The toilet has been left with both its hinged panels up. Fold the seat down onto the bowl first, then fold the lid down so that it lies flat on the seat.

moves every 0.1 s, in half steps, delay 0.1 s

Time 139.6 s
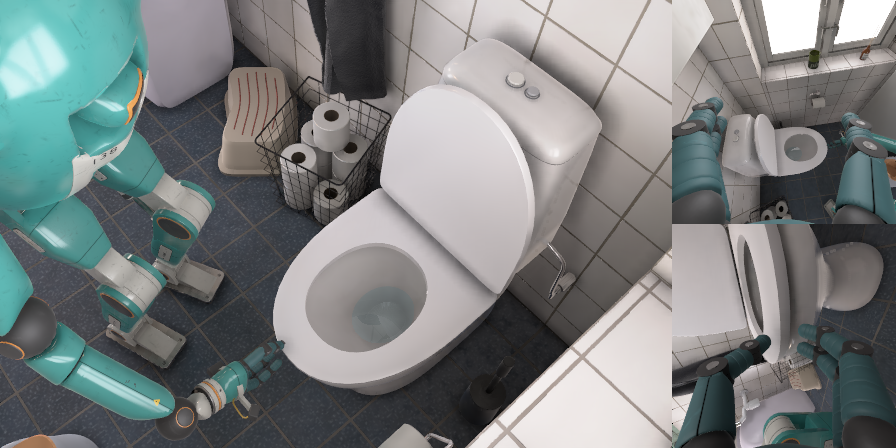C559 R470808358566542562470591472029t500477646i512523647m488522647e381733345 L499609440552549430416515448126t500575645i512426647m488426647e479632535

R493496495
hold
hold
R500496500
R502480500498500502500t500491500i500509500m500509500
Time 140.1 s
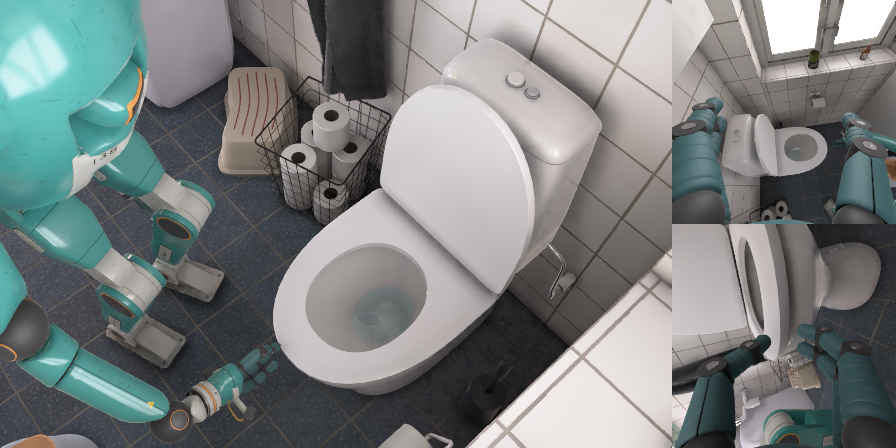C559 R469807358567541562470591472028t500477646i512522647m488522647e379733345 L499609440552549430416515448126t500575645i512426647m488426647e479632535

R504460500496500502500t500488500i500512500m500512500
R509434505494500505500i500510500
R513414511494500505500e445490480
R522404518494502505500e459488476
R531404523494502505500e479486472
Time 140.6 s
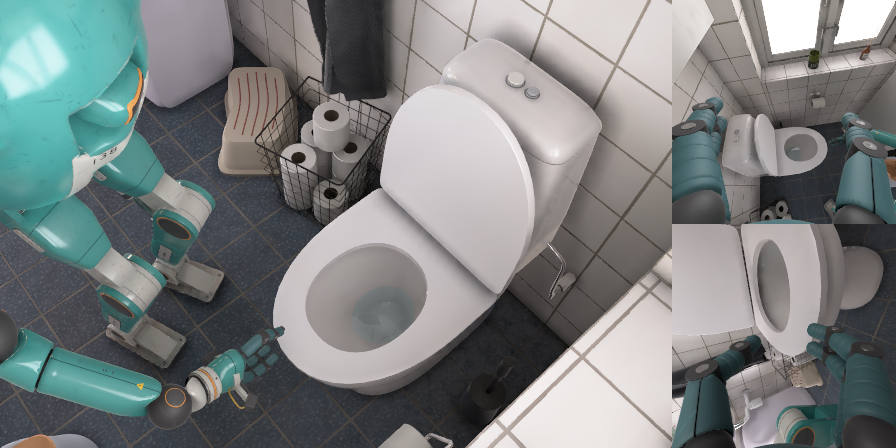C559 R472788360565547560466588468052t500465646i512534647m488534647e367731339 L499609440552549430416515448126t500575645i512426647m488426647e479632535

R537406526494502505500e497488470
R542408531494502505500e513492474
R544412535497500506500e528496483
R546416537497502506500
R551418541496502504500
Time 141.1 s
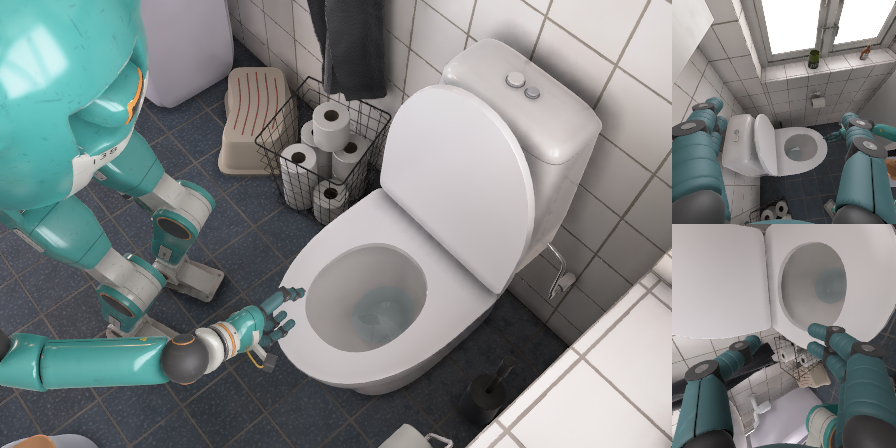C559 R483764369563553556461585464052t500465646i512534647m488534647e371729334 L499609440552549430416515448126t500575645i512426647m488426647e479632535

R555420542496502504500
R555424542496500504500
R555424544496500504500
R558426548496502504500e585496521
R560428550494502505500e590492526
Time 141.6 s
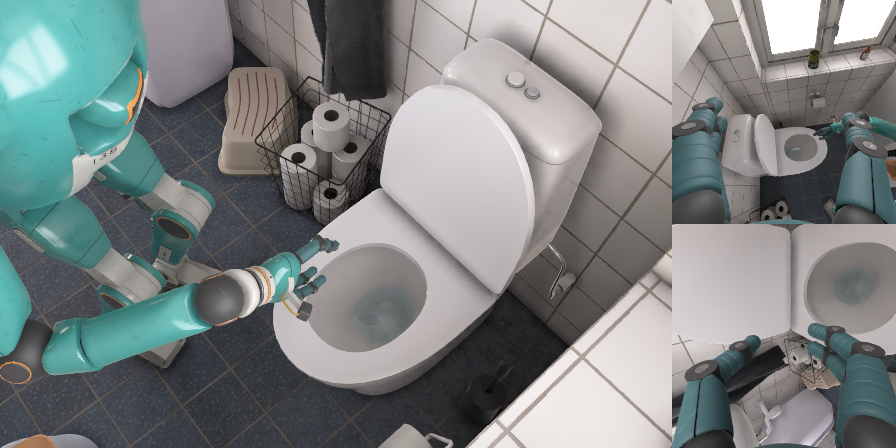C559 R498743382562558554458582461052t500465646i512534647m488534647e391729336 L499609440552549430416515448126t500575645i512426647m488426647e479631535

R560430550494500505500
R560432550496500504500
R562434551496502504500
R564436553494502505500
R564438553494500505500
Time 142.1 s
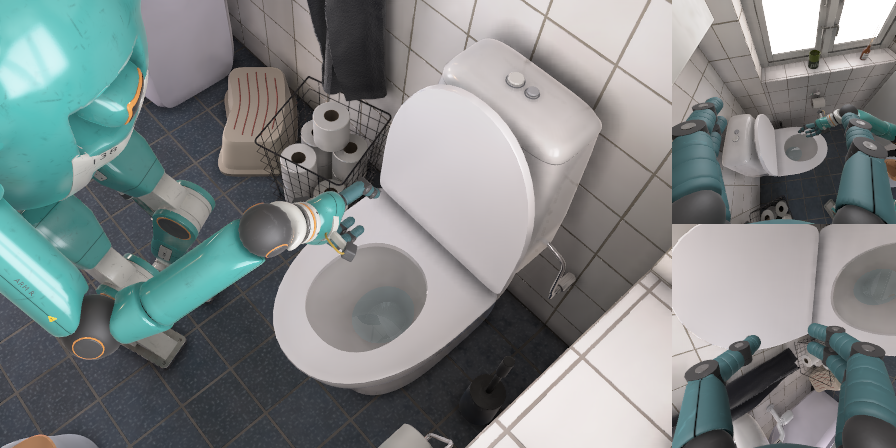C559 R515724396560563550454578458052t500465646i512534647m488534647e418721343 L499609440552549430416515448126t500575645i512426647m488426647e479632535

R565440555494500505500e589452542
R567444557494502505500
R567446557494502505500
R569448557494500505500
R569452559494500505500
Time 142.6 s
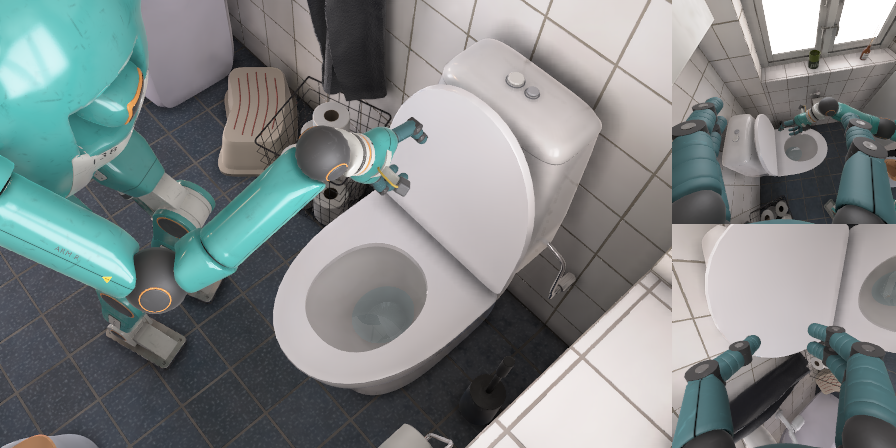C559 R534709411557568546450573454052t500465646i512534647m488534647e441705355 L499609440552549430416515448126t500575645i512426647m488426647e479631535

R571456562494502505500
R571464562494502505500
R569476561494502505500
R565492555494500503500
R549512539
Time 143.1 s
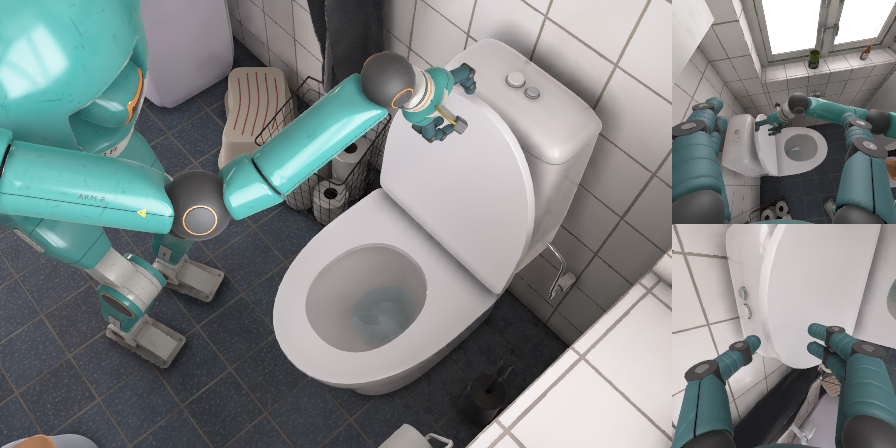C559 R553701428554573542446568451052t500465646i512534647m488534647e456679373 L499609440552549430416515448126t500575645i512426647m488426647e479631535

R531526523
R517534504
R508530497
R501522494
hold
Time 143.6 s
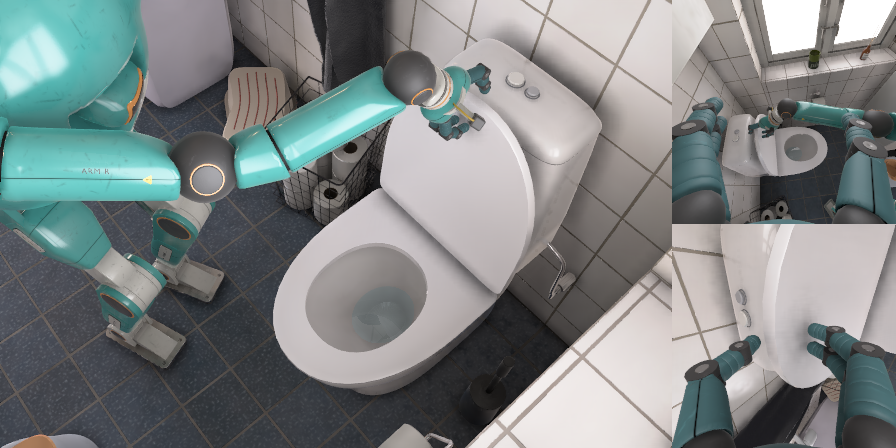C559 R557708430554573542446568451052t500465646i512534647m488534647e457676378 L499609440552549430416515448126t500575645i512426647m488426647e479632535

hold
hold
R491500491502502500500t500505500i500496500m500495500
R480500480t500512500i500488500m500487500
R468502467504500498500t500512500i500488500
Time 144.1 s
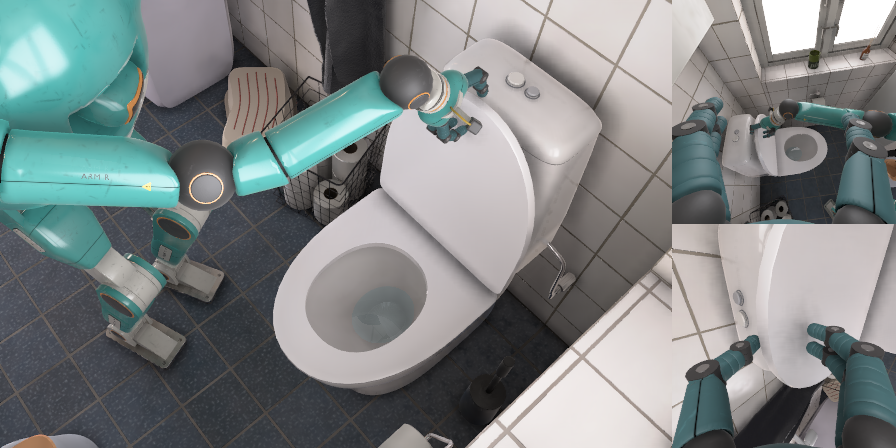C559 R555708428555572542446569452044t500469646i512530647m488529647e456680374 L499609440552549430416515448126t500575645i512426647m488426647e479632535

R455504459506500495500t500503499i500499500m500499499
R440510446507502495500t500509496i500497498m500496497
R426512436509500493500t500518492i500489495m500489495
R420516433509500491500t500526488i500482493m500482493
R420522433509500493500t500520491i500486495
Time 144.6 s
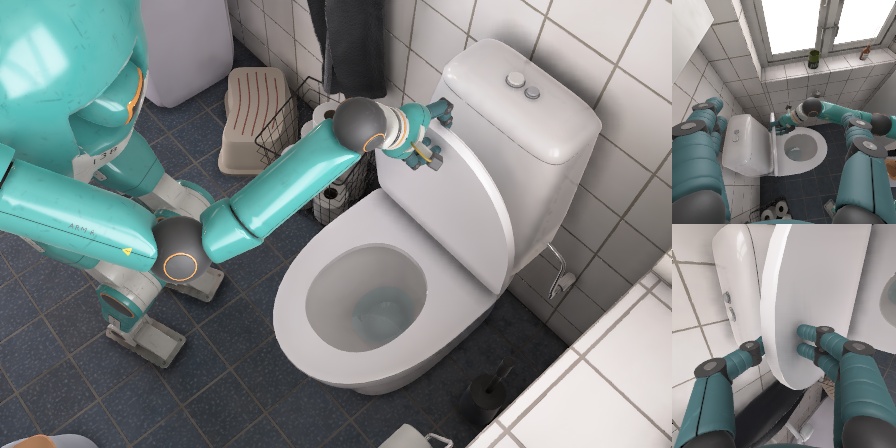C559 R538710413559566546450575457024t500480643i512521644m488521644e442703355 L499609440552549430416515448126t500575645i512426647m488426647e479632535

R422528436509500493500t500524490i500481494m500479493
R425532438509500491500t500522491m500479493
R424540436509498491500i500481494m500479493
R429544440509498493500t500522490i500480493m500478492
R431550441509498493500i500481494m500479493
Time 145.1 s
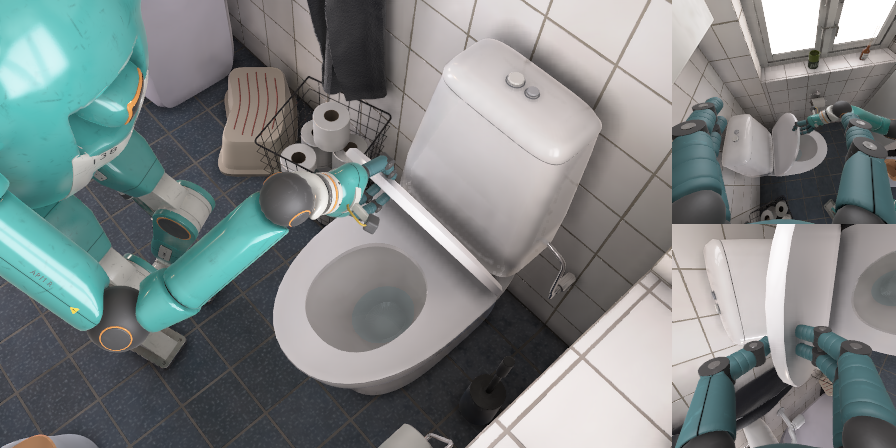C559 R516720396563558552456581462018t500484642i512519645m488519645e418719339 L499609440552549430416515448126t500575645i512426647m488426647e479632535

R433554443509498493500t500519492i500483494m500482493
R435560443509500493500t500516494i500485495m500483494
R438564447507500493500t500512496i500487496m500485495
R440570448507498493500t500508497i500491497m500489496e401516483
R442574452507498493500t500505499i500494498m500493498
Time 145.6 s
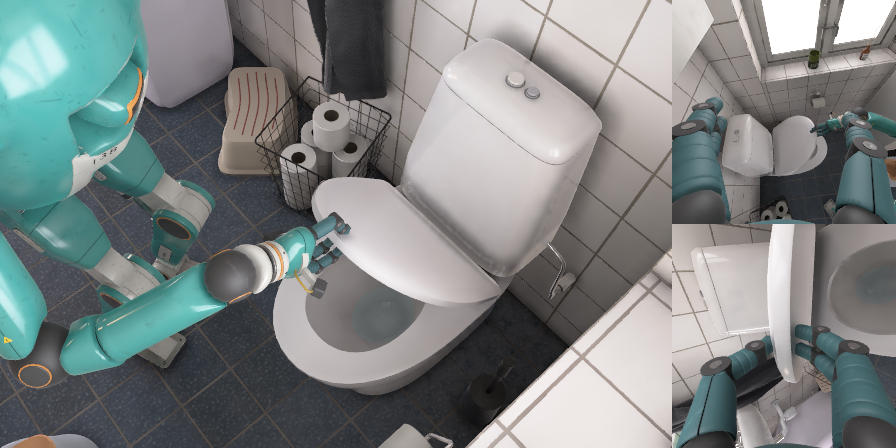C559 R499737381566550557462587468017t500484643i512518645m488518645e390727331 L499609440552549430416515448126t500575645i512426647m488426647e479632535

R447578456505498493500t500501500i500497499m500496499
R453584459505498493500t500499500i500499499m500498499
R458590465506498495500t500497501i500501500m500499500
R462592468506498495500t500497501i500502500m500500499
R467594472505496493500t500499501i500499500m500497499e474510523
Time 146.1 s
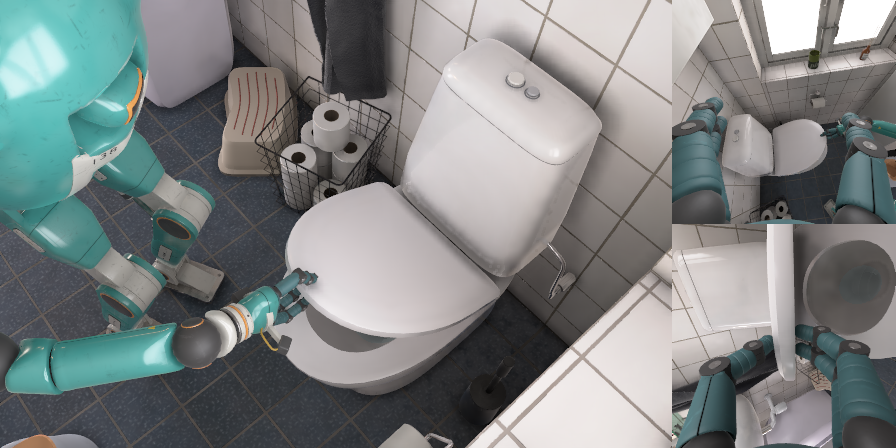C559 R486761370567543560467590473021t500481644i512520645m488519646e373727330 L499609440552549430416515448126t500575645i512426647m488426647e479632535

R471596475503496494500t500502500i500498500m500497500e488516536
R474598481504498496500t500497501i500500501m500501501
R478598484502498496500t500497501i500501501
R482596486i500501501m500501501
R485588490498496500500
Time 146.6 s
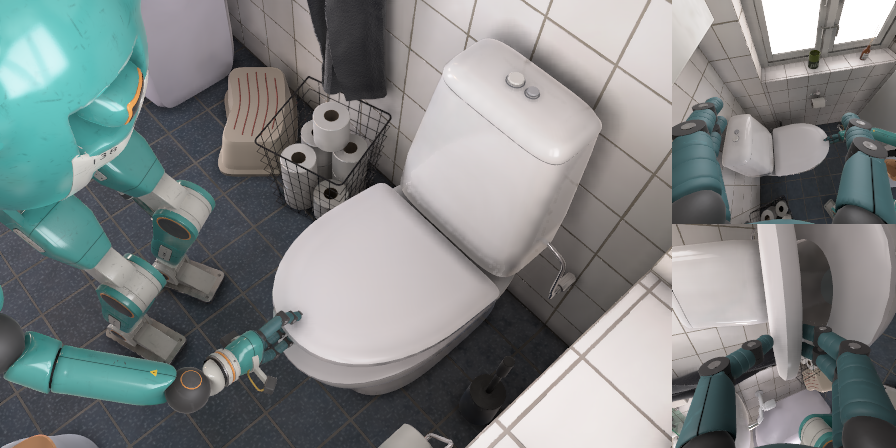C559 R480788364568539562471592475026t500479645i512522647m488522647e374731340 L499609440552549430416515448126t500575645i512426647m488426647e479632535

R487570491496496502500
R489552493494498503500t500496500i500501500m500501499
R489534493
R489520493i500501499
R489514493t500499500i500501499
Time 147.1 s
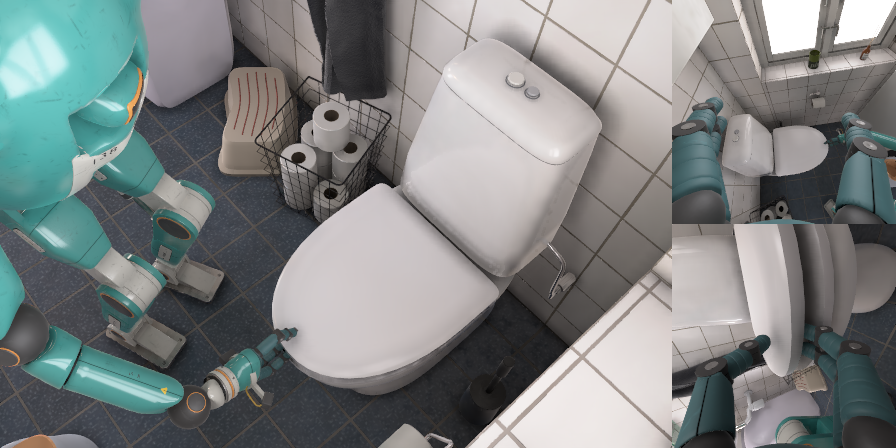C559 R477800362566541563470591472029t500475645i512521647m488524647e380732342 L499609440552549430416515448126t500575645i512426647m488426647e479632535

R487514493i500504500
R487514493
R489514495i500507501
R489514495i500509502
R487512493i500511502
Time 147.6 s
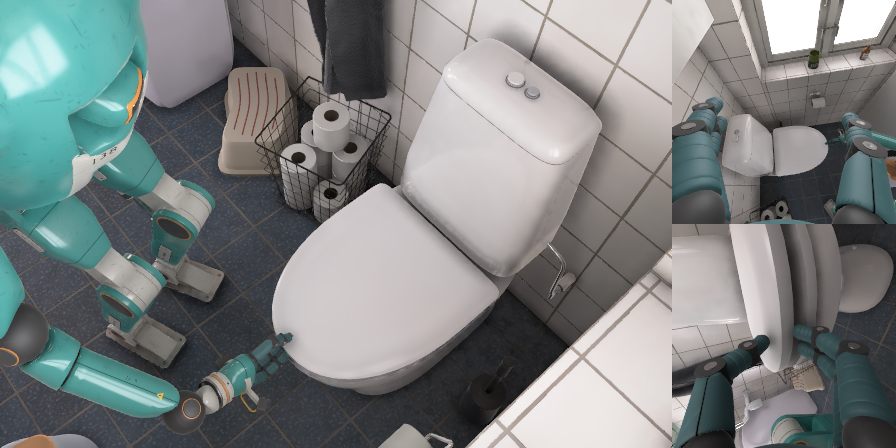C559 R475803360566541562471591471027t500475645i512516644m488523646e380732343 L499609440552549430416515448126t500575645i512426647m488426647e479632535

R483510490i500513503
R481508488i500515504
Ri500504501
R496500498i500497500
Ri500495499
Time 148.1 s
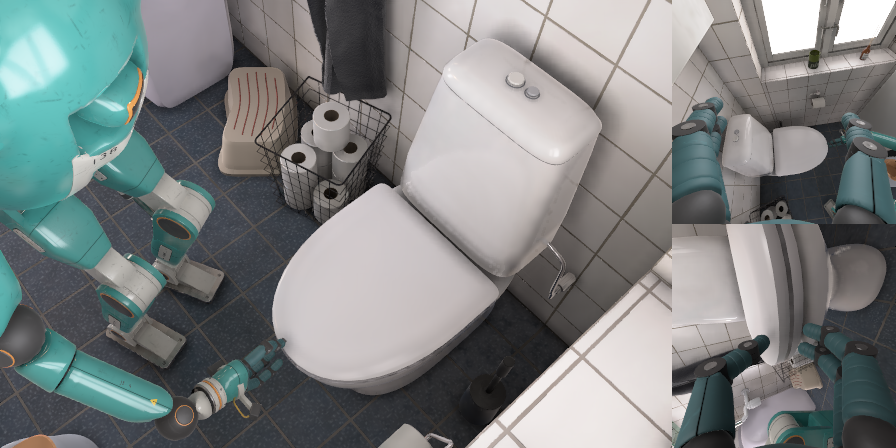C559 R472804358566541562470591471033t500475645i512528647m488523646e379732342 L499609440552549430416515448126t500575645i512426647m488426647e479632535

hold
R498498498t500495500i500503500m500505500
R489490491t500487500i500512500m500513500
R480480486t500487500i500513500m500514500
R480460486t500491500
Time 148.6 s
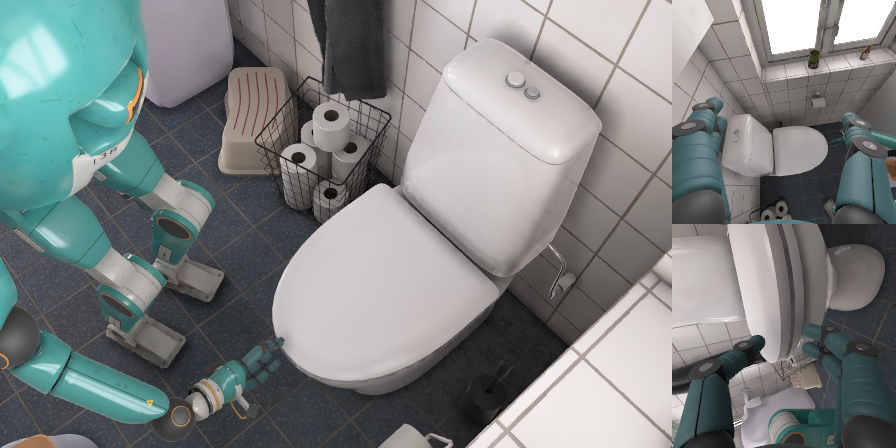C559 R469802357566542562470591471051t500465646i512534647m488533647e375732340 L499609440552549430416515448126t500575645i512426647m488426647e479632535

R487442487
R493430493500500500500
R498426498e457486479
R502430502
R506436503
